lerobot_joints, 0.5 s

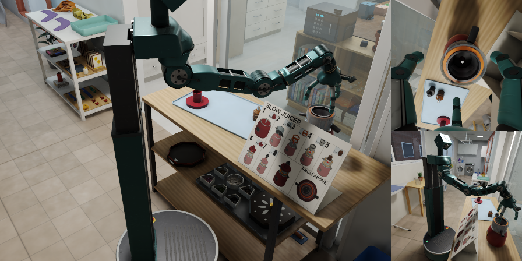R joints -4 69 51 14 -80 160, 726 73 263, 4 1 -100, -90 -44 -3, 140, tips 0 -78 153, 68 39 153, -68 39 153. Torso joints 604. Base. Camera -2 -1242 1060, 10 82 -56, 99 -12 0
{"j1.pos": -4.1, "j2.pos": 69.1, "j3.pos": 51.0, "j4.pos": 14.3, "j5.pos": -80.5, "j6.pos": 160.5, "grip.pos": 95, "thumb_x.pos": 0.0, "thumb_y.pos": -77.5, "thumb_z.pos": 153.2, "index_x.pos": 68.0, "index_y.pos": 39.3, "index_z.pos": 153.0, "middle_x.pos": -68.0, "middle_y.pos": 39.3, "middle_z.pos": 153.2, "t1.pos": 604.0, "forward.pos": 0.0, "left.pos": 0.0, "turn_left.pos": 0.0}

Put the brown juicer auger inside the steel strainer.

{"j1.pos": -7.4, "j2.pos": 53.4, "j3.pos": 85.6, "j4.pos": 16.6, "j5.pos": -80.4, "j6.pos": 158.7, "grip.pos": 70, "thumb_x.pos": 0.0, "thumb_y.pos": -63.7, "thumb_z.pos": 152.5, "index_x.pos": 47.8, "index_y.pos": 28.0, "index_z.pos": 152.3, "middle_x.pos": -48.8, "middle_y.pos": 28.0, "middle_z.pos": 152.5, "t1.pos": 604.0, "forward.pos": 0.0, "left.pos": 0.0, "turn_left.pos": 0.0}
